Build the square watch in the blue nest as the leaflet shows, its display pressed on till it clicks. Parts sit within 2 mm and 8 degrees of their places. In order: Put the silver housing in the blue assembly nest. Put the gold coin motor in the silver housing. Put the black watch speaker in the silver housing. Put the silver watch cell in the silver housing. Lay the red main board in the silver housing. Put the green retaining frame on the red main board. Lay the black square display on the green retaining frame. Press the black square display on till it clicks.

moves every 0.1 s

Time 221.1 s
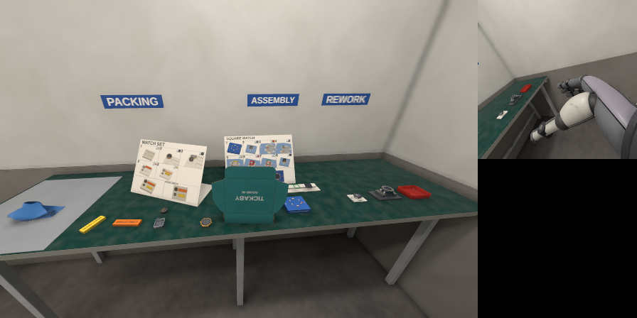C525 R635563251495534594600499505081t513490603i518589604m503590605r489590602e558520244 E518525

R499499500
R499497500
R499491500e500492500
R499483501e500483500
R499474501e500476500
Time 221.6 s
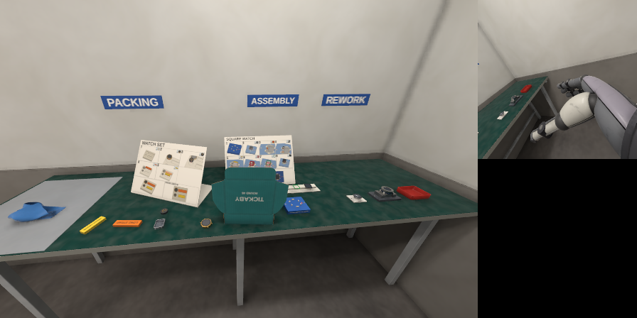C525 R635563251495534594600499505081t513490603i518589604m503590605r489590602e558520244 E518525

R499468501e498473500
R499468500e498473500
R499471500e499473500
R499472500e500473500
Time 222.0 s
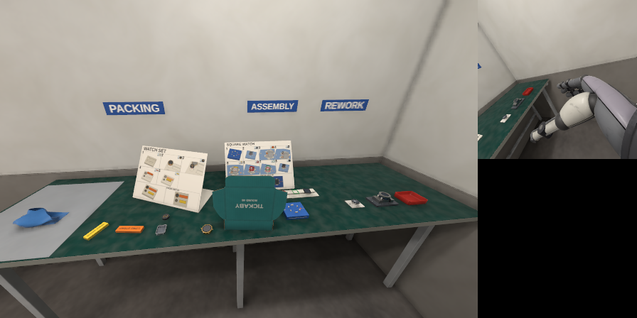C525 R635562251495534594600499505081t513490603i518589604m503590605r489590602e557519244 E518525

R499473500e501473500
R499472501e501473500
R499472501e501473500
R499475501e502473500
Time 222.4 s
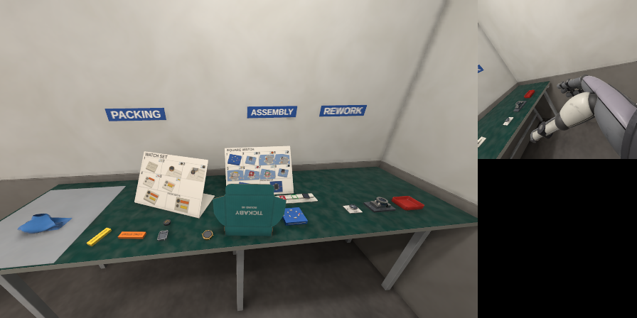C525 R635562251495534594600499505081t513490603i518589604m503590605r489590602e557520244 E518525

R499482500e504477500
Re503486500
hold
hold
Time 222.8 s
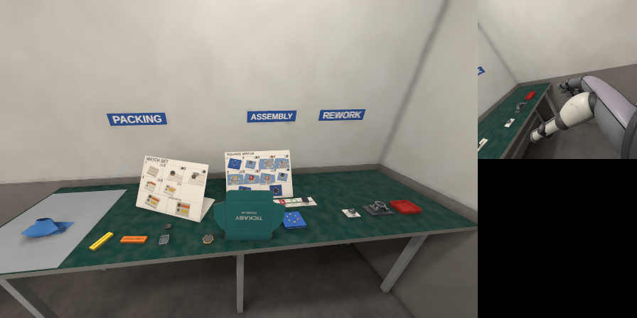C525 R636563250495534594600499505081t513490603i518589604m503590605r489590602e558520244 E518525

hold
R498498501 B501500502
B507501509
B516503521
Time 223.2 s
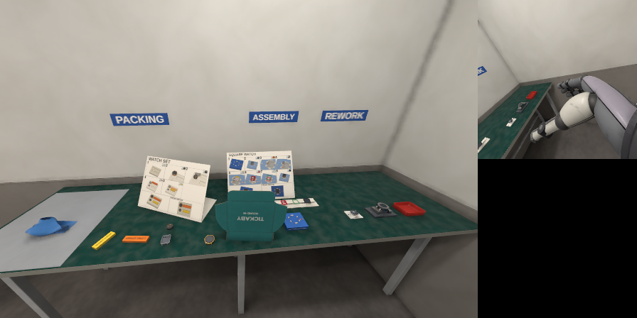C525 R635563251495533594600499505081t513490603i518589604m503590605r489590602e558520245 E518525

B526506534
B534508545
B542510555
B548511564
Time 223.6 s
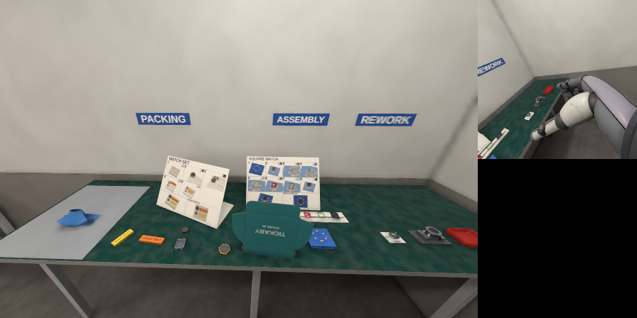C525 R635563251495534594600499505081t513490603i518589604m503590605r489590602e558520241 E518525

B552513570
B555514574
B557514576
B556514576
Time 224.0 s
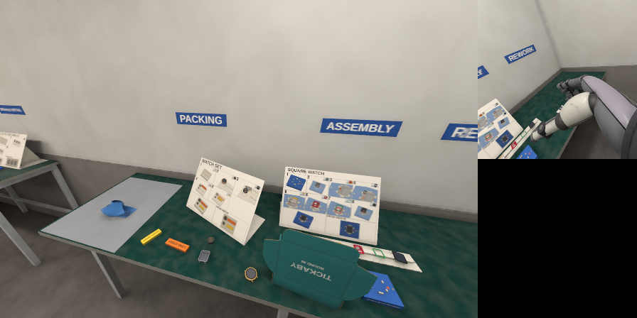C525 R635563251495534594600499505081t513490603i518589604m503590605r489590602e558520239 E518525

B555514574
R498499499 B552513570
B547512563
B540510554
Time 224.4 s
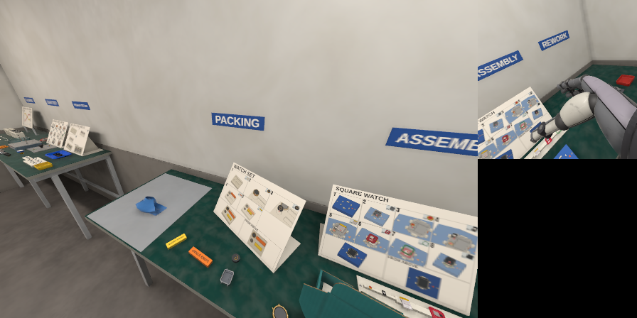C525 R635563251495534594600499505081t513490603i518589604m503590605r489590602e558520240 E518525

B533507544
B524505533
B515503521
B506501509
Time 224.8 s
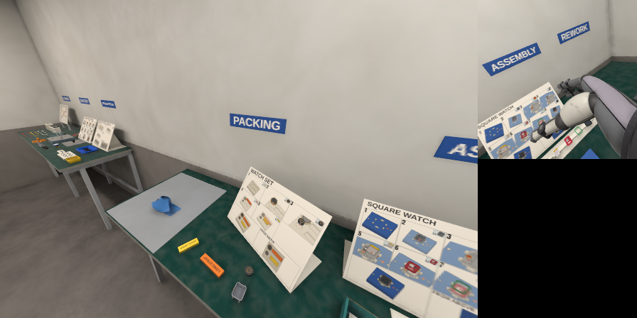C525 R635563250495534594600499505081t513490603i518589604m503590605r489590602e558520243 E518525

hold
hold
hold
hold
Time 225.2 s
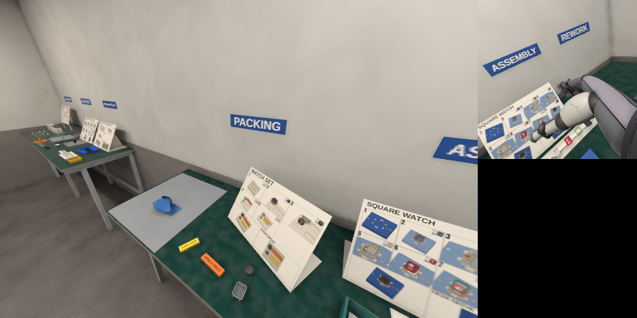C525 R635563251495534594600499505081t513490603i518589604m503590605r489590602e558520245 E518525

hold
hold
hold
E500502
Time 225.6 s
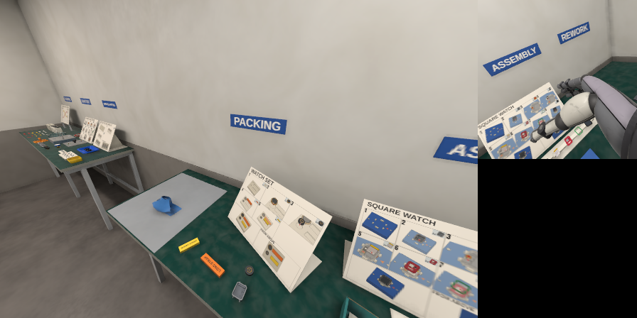C525 R635563251495534594600499505081t513490603i518589604m503590605r489590602e558520244 E518525

E500519
E500549
E501582
E501603
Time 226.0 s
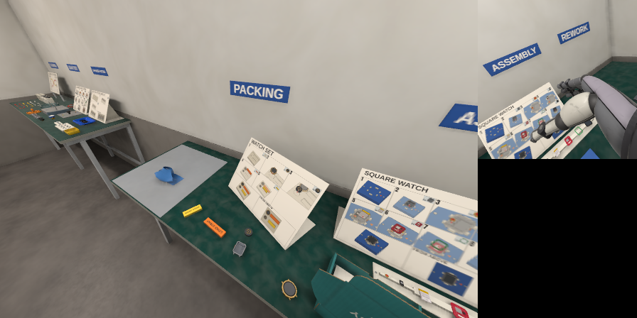C538 R635558252495534594600499505081t513490603i518589604m503590605r489590602e558515246 E518538

E501605
E500587
E500554
hold
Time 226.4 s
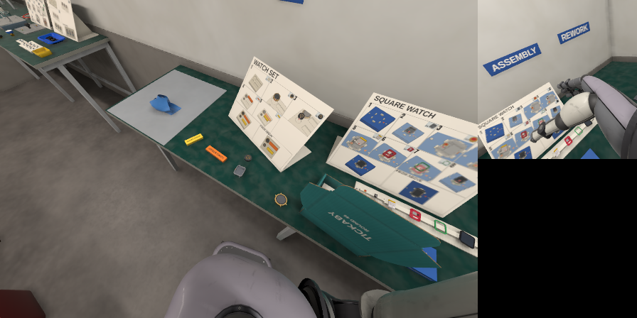C558 R635551256495534594600499505081t513490603i518589604m503590605r489590602e558508250 E518558

hold
hold
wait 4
Ri499500500m500493500r500498500
Ri497500500m500474495r500479500
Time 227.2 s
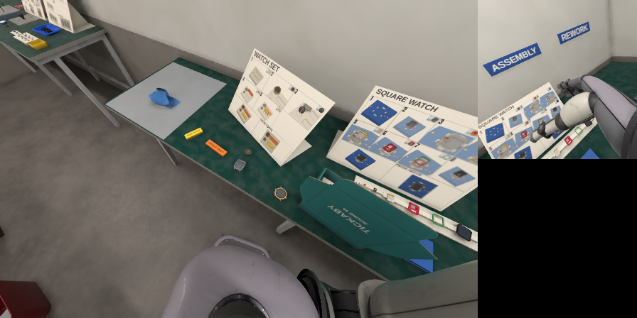C559 R635551257495534594600499505081t513490603i518589604m503589605r489590602e558508250 E518559

Ri496500500m501455478r501453487
Ri496500500m502455461r502449465
Rm501472463r502465454
Rm501490477r501488467
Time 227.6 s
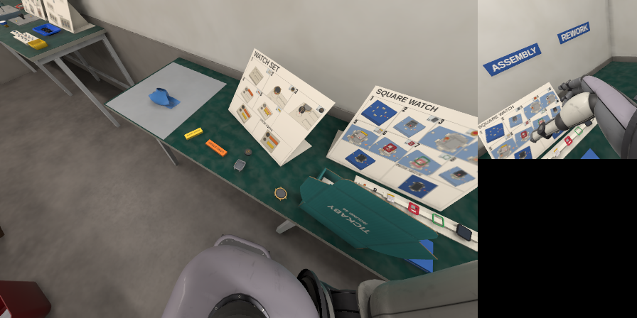C559 R635551257495534594600499505061t513490603i513588604m505538571r491535572e558508250 E518559

Rr501498484
Rm500500497r500500495
hold
R498501503499499500500
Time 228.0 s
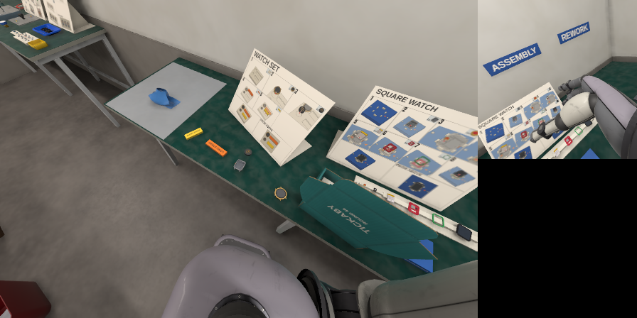C559 R635551257495534594600499505060t513489603i513588604m505537563r492534556e558508250 E518559

R498504509498497500500
R496509518495494501500e500501502
R494515528492490501500e499501503
R490521538489486501500e498501504
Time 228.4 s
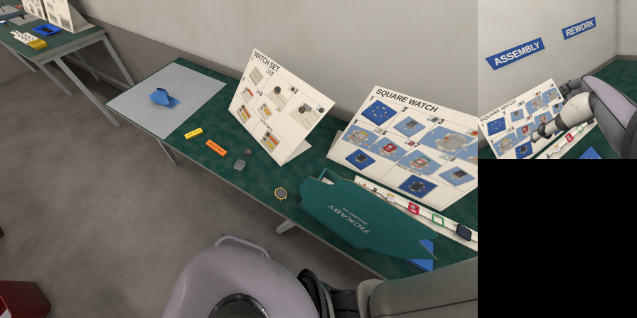C559 R634554261490538592599500511060t513489603i513588604m505537562r491534556e558508251 E518559

R485527547487482500500e499502507
R479532555485478499500e498503509
R473537561482473498500e497504510
R465540566481469496500e496505511
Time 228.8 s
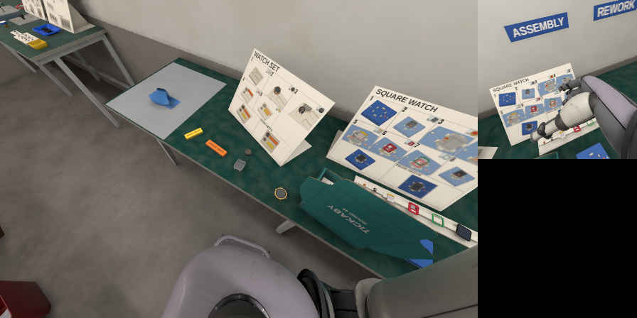C559 R628565278469553579594504534060t513489603i513588604m505537562r491534556e557509254 E518559

R456543568480465494500e495505512
R447545569480462492500e494505513
R438546568481459490500e493505514
R430545565482455487500e492506514
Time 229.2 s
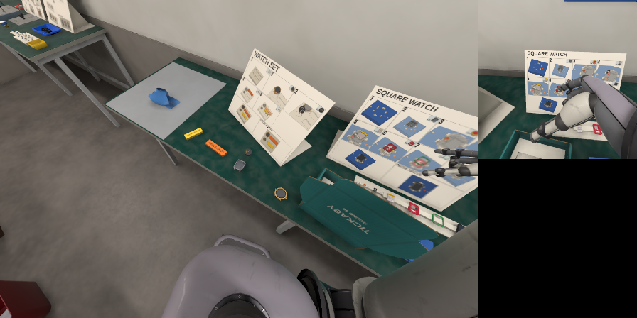C559 R611580300447571546572509569060t513489603i513588604m505537562r491534556e555511258 E518559

R423544561485453485500e490506514
R417541556488450484500e489506514
R412538550492449483500e488506514
R408534545495448482500e488506513
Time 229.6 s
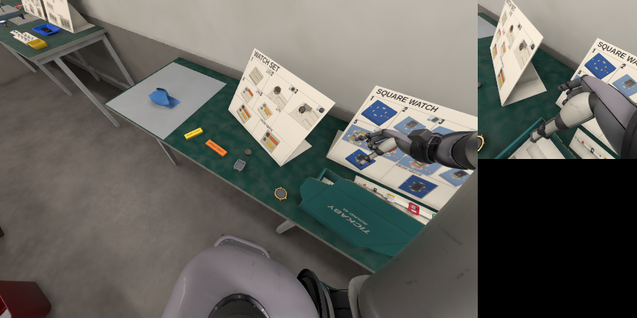C559 R584595317448585503526513596060t513489603i513588604m505537562r491534556e551513263 E518559

R406529539499449483500e487506512
R405524534503449483500e487506510
R406519528507451485500e487505509
R407514522510453487500e487505508
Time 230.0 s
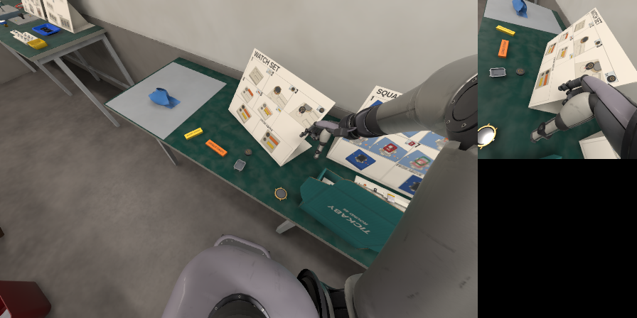C559 R558604327468593480477513597060t513489603i513588604m505537562r491534556e547515267 E518559

R410509518511456489500e488504507
R415505513513460491500e489504506
R421501510513464493500e490503505
R429498506514469494500e491502504
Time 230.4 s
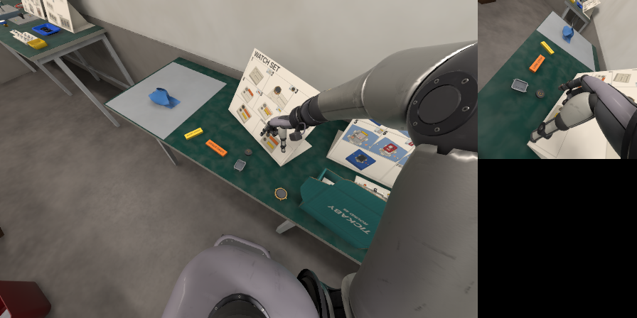C559 R526608333492598484431507572060t513489603i513588604m505537562r491534556e543516269 E518559

R437496503513473496500e493502503
R446495501511478497500e495502502
R457495500509482499500
R469495499507487499500
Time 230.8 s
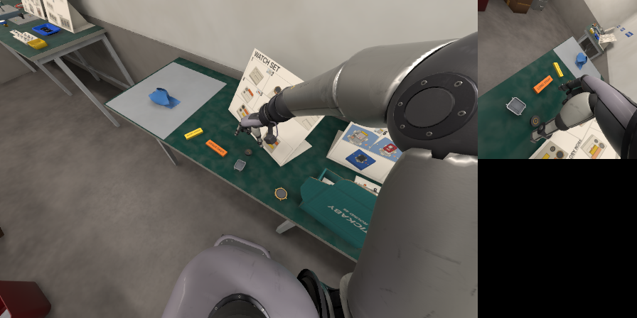C559 R509607335500600495415502552060t513489603i513588604m505537562r491534556e540517270 E518559

R481496499
R490498499502496500500
hold
hold
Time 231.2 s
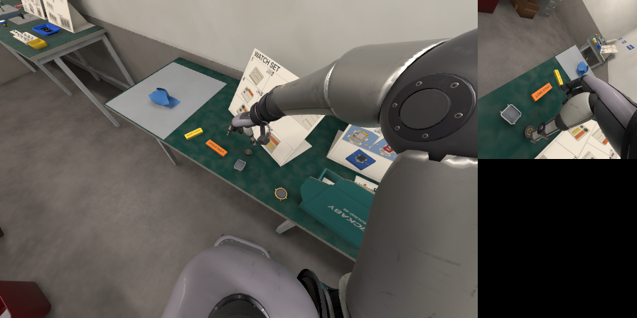C559 R503606335500600500410500544060t513489603i513588604m505537562r491534556e539517270 E518559

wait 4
R499499499
hold
hold
hold
Rt500501500i500499500
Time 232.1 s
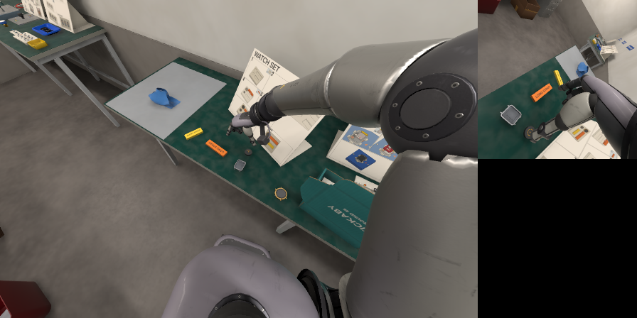C559 R502606334500600500410500544060t513489603i513588604m505537562r491534556e539517270 E518559

R500504500t500509501i500491501
R500510500t500512501i500488501
R501520499t500507502i500495501
R501529499500501500500t500514502i500491501m500500498r500500498e513514515
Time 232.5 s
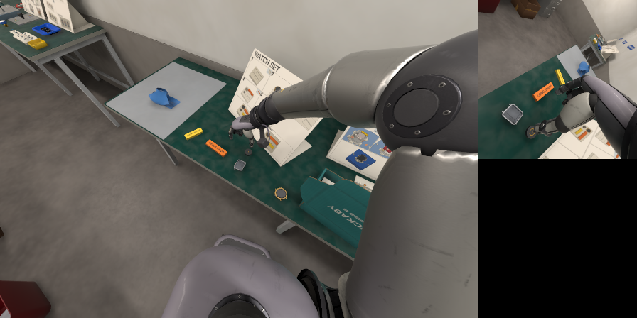C559 R503610334500600500410500544045t513499605i513577607m505537562r491534556e540518271 E518559

R502542499t500504500i500502499m501500500r501500500
R502550500501501500500t500500499r500500501
R502552499t500496498m500500501r500500501
R501547499501501500500t500500499i500500499
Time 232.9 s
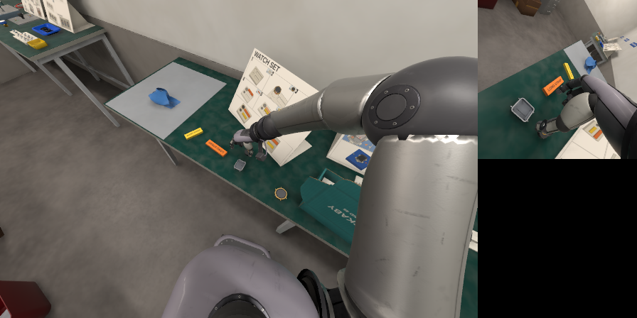C559 R503626334500600500411500545043t513502605i513577606m505537562r492534556e545527279 E518559

R500537499i500498500
R499528499t500503500i500497500
R499518499t500512500i500490500m500500499r500500499
R499510499t500501500i500499499m500500501r500499500
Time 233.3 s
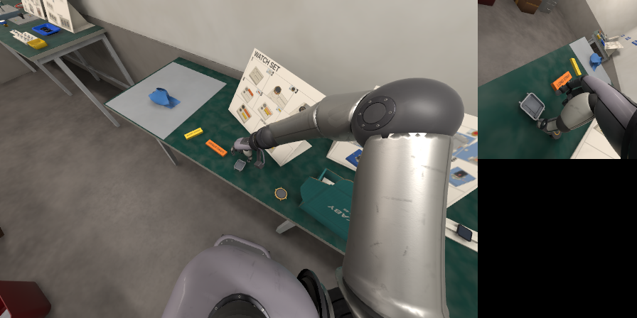C559 R503635334500600500411500545033t513509604i513571606m505537562r492534555e549534284 E518559

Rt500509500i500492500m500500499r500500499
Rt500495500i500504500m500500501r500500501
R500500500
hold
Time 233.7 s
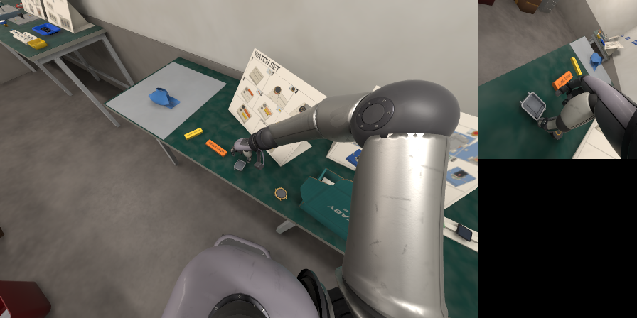C559 R503636334500600500411500545034t513508605i513572606m505537562r492534556e549535285 E518559

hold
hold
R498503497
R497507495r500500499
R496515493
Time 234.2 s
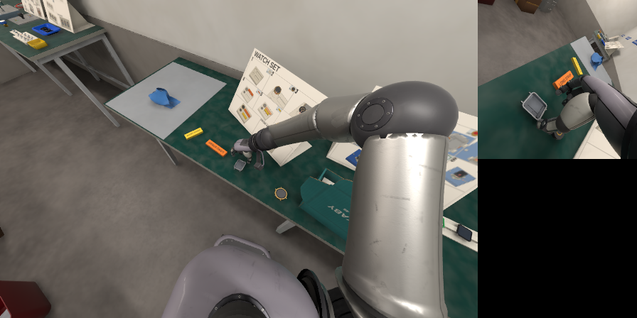C559 R503637334500600500411500545037t513505604i513574606m505537563r492534556e550536285 E518559

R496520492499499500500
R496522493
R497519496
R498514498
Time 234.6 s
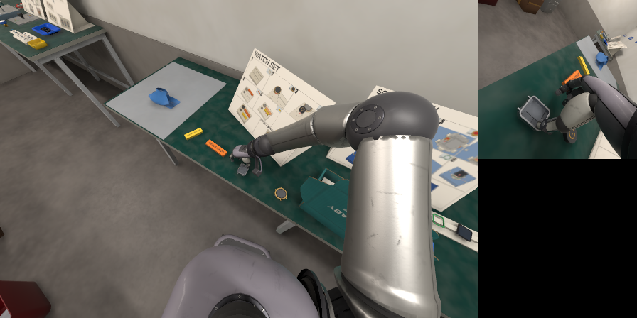C559 R502644332500600500410500545038t513505604i513574606m505537563r492534555e552541288 E518559

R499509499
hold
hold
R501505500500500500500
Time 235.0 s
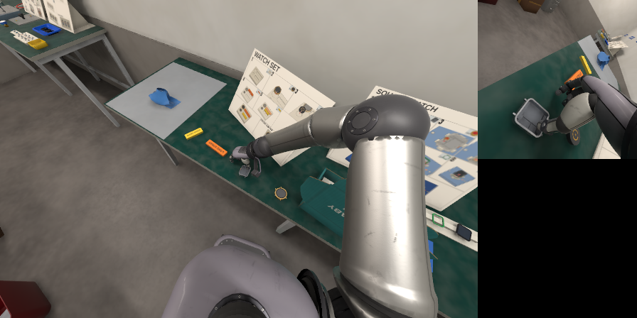C559 R502645332500600500411501545039t512504604i513574606m505537563r492534555e551542289 E518559

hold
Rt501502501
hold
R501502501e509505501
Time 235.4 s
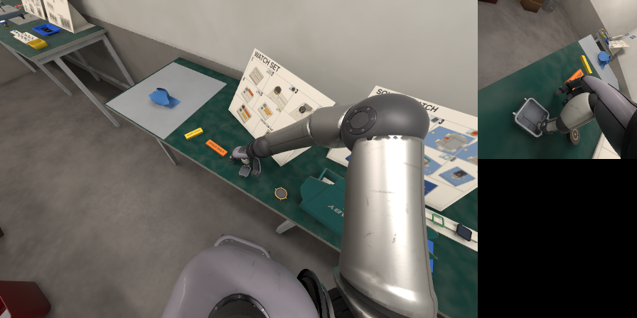C559 R502645332501600499411501545038t512505605i513574606m505537563r492534555e551542289 E518559

R501497502
R502490503t501501500
R502483505
R502481504
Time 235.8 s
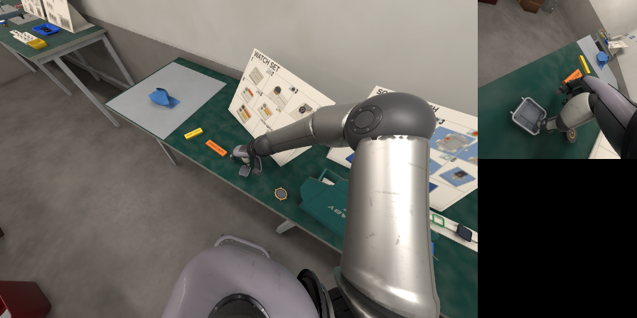C559 R502642332500600499411501545037t513506605i513574606m505537563r492534555e551540287 E518559

R501485502t500499500
R500491501
hold
hold
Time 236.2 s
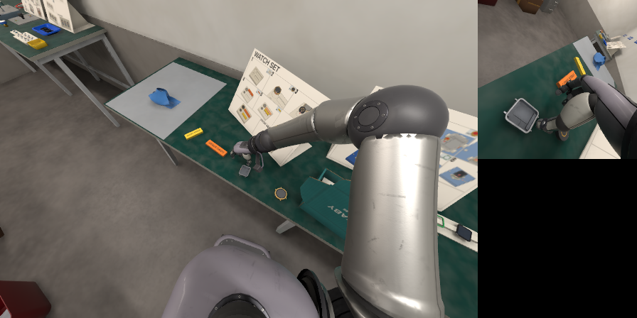C559 R503639333500600500411500545037t513505605i513574606m505537563r492534555e550537286 E518559

hold
hold
R499494500
R500488499
R502478497500498500500
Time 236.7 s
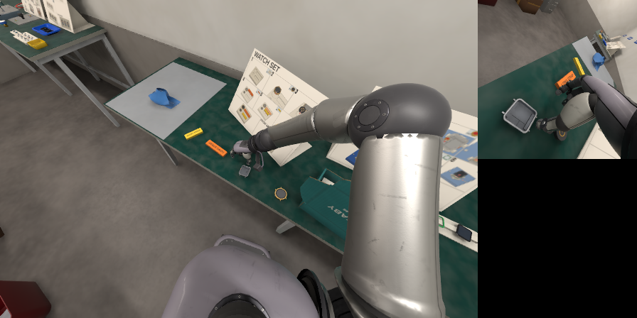C559 R503637333500600500410500545037t513505605i513574606m505537563r492534555e549536285 E518559

R505473494500496500500
R511480487500495500500
R516494482501495500500
R514508484500496500500e523504498
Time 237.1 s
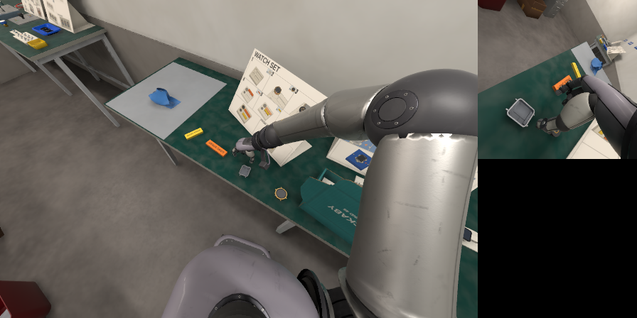C559 R506631330500600500408500540037t513505605i513574606m505537563r492534555e551530282 E518559

R509515490e518511504
R503515496
R500511499
hold
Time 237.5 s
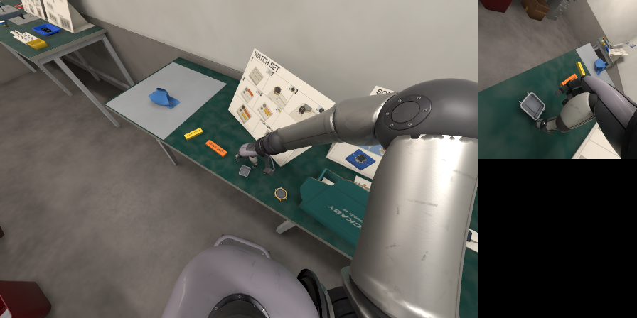C559 R508636328500600500408500538037t513505605i513574606m505537563r492534555e555534283 E518559

hold
hold
hold
R499503497
R498507495
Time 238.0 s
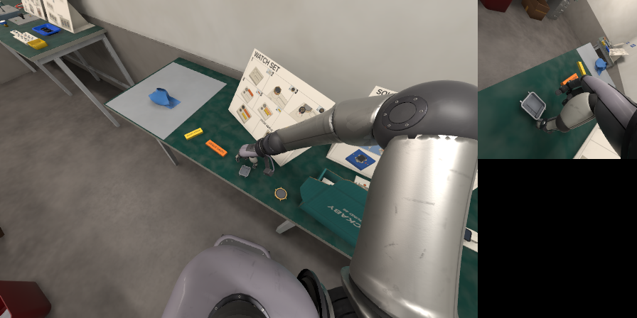C559 R508636328500600500408500538037t513505605i513574606m505537563r492534555e556534283 E518559

R497515493
R496520491
R497522493
R498519495501499500500
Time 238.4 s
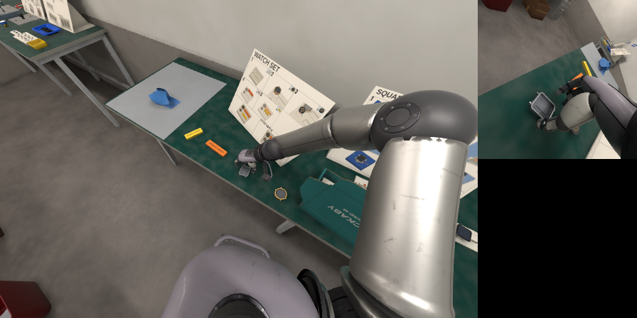C559 R507642325500600500408500538037t513505605i513574606m505537563r492534555e558539285 E518559

R499514497
R499509499
R499504499500500500500
hold
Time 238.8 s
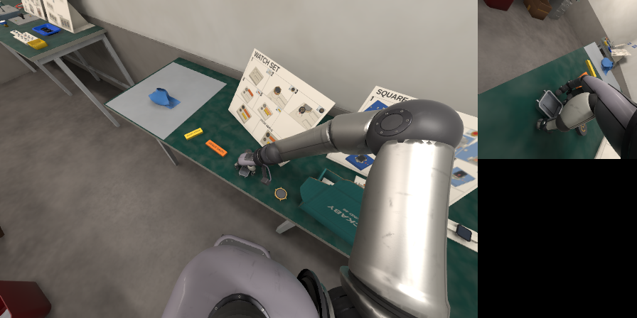C559 R507646325500600501407500538037t513505605i513574606m505537563r492534555e560543287 E518559

hold
hold
Rt500503500i500496500
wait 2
Rt499502500i499496500
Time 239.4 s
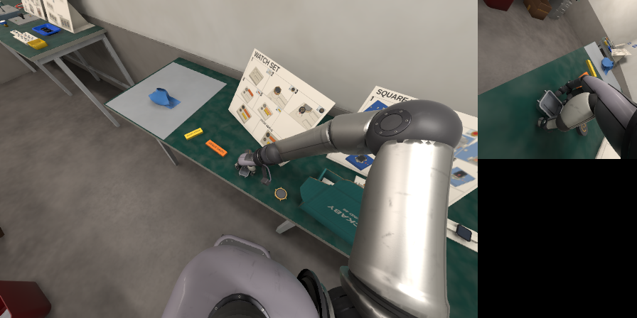C559 R507646325500600500407500538033t513508605i513570606m505537563r492534555e560543287 E518559

Rt499502500i499496500
Rt500503500i500496500
Ri500495500
Rt500503500i500494500
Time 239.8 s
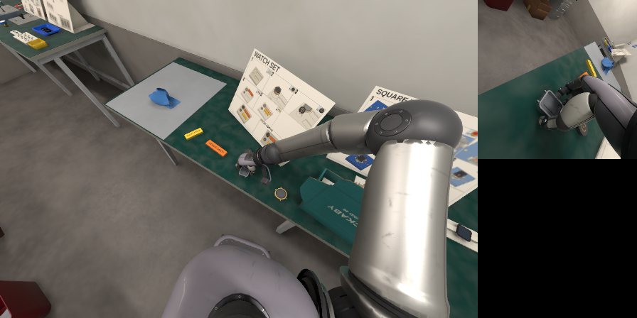C559 R507646325500600500407500538028t513510605i512565606m505537563r492534555e560543287 E518559

Rt500503500i500494500
Rt499504500i500494500
Rt500504500i501493500
Rt500502499i501496499
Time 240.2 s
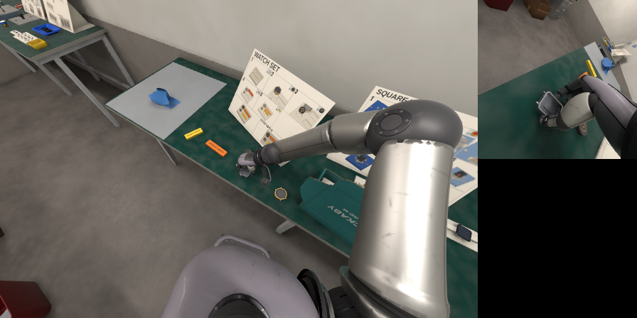C559 R507646325500600500407500538024t512512605i513561606m505537563r492534555e560543287 E518559

Rt501506499i501492498m500500498r500500499
Rt501509498i501491497m500500497r500500497
R499498500t501510499
R499496500t501511499m500500497
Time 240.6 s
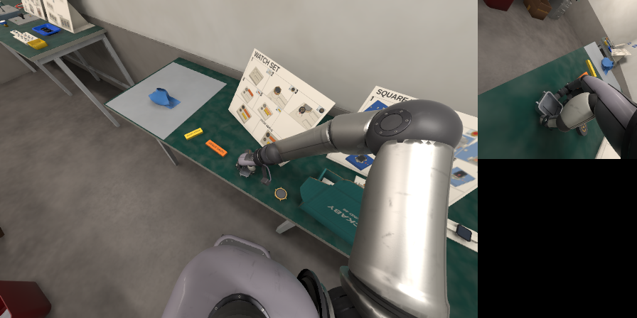C559 R507646325500600500407500538023t513512604i513559605m505537560r492534553e560543287 E518559

R499493500t501510499m500500497r500500498
R499491499i501491499r500500498
R499490499m500500497r500500498
R500491499
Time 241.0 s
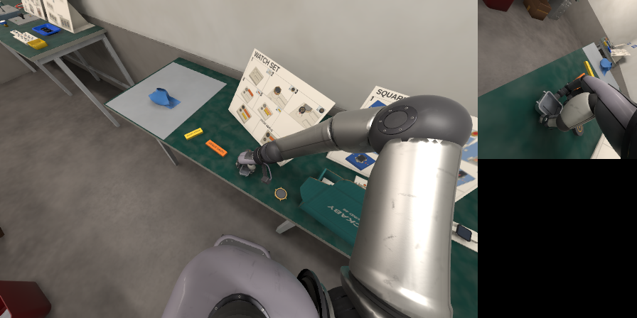C559 R507644325500600500407500538023t513513604i513560605m505537557r492534551e559540286 E518559

R500494500m500500498r500500498
Rm500500498
R499498500
Rm500500498r500501498
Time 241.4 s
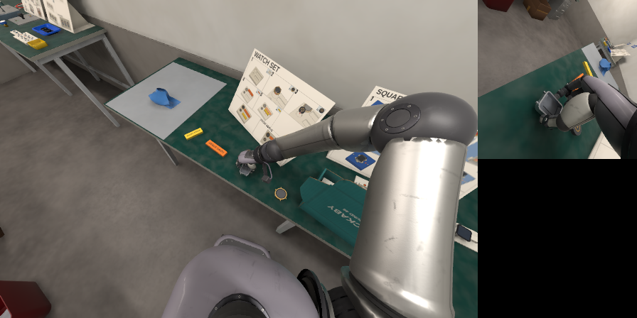C559 R507642325500600500407500538023t513513604i513560606m505537554r492534549e559539285 E518559

hold
hold
R499494499
R499487499m500501499r500501499
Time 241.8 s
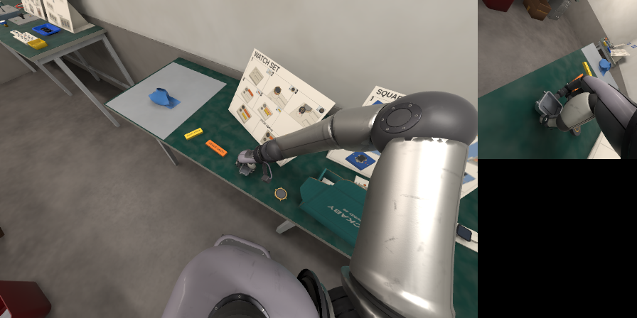C559 R507641325500600500407500538023t513513604i513560606m505537553r492535547e559539285 E518559

R497475497
R494466492e492471483
R486459480
R478458467
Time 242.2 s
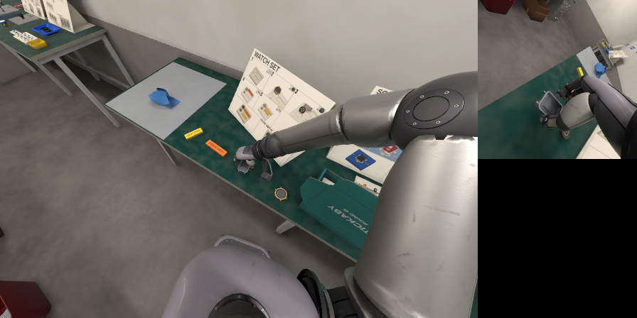C559 R505630321500600501407500538023t513513604i513560606m505538552r492536546e556530280 E518559

R471465455
R466474448
R465484447
R467491449
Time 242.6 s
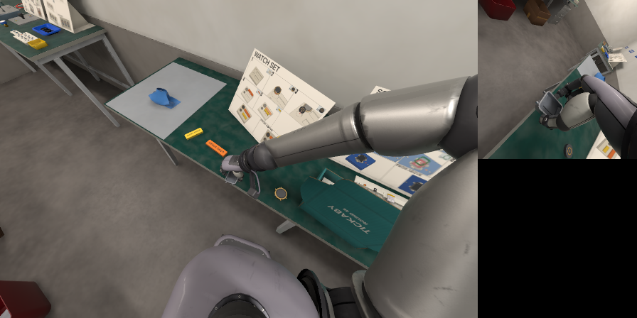C559 R494622305500600501408500538023t513513604i513560606m505538552r492536546e556521273 E518559

R472496457e513508503
R478498465e510510506
R483499474e505509506
R488499482e503507506
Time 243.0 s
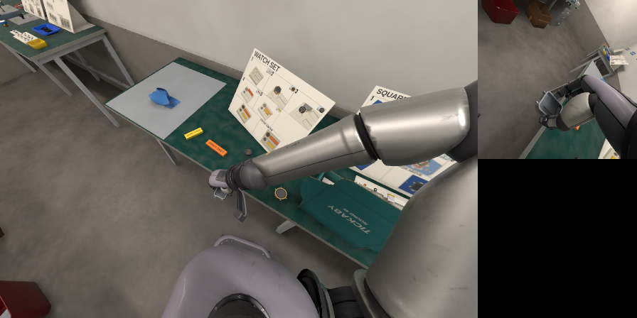C559 R487621293500600501407500538023t513513604i513560606m505538552r492536546e560524274 E518559

R492500490e502505504
R496500495e501502502
Re500501501
hold
